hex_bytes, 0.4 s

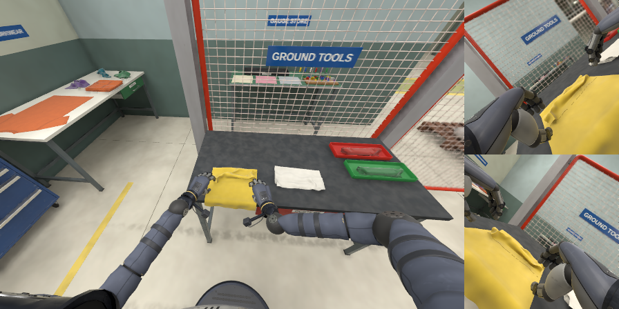R 101 667 412, -13 80 58, -17 -60 78, 39, tips 15 20 124, 21 74 126, 4 74 125, -13 75 122, -27 77 109. L -107 661 445, 25 81 54, -34 59 -73, 40, tips 15 -20 124, 21 -74 125, 4 -74 126, -13 -75 122, -28 -77 109. Base. Head 5 45. Camera 1578, 0 71 71, 100 0 0

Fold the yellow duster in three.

8686326F16437C981A9798008008008008008008008008008008008008008008008C7A556AE9D678577995A800800800800800800800800800800800800800800800800800800800800
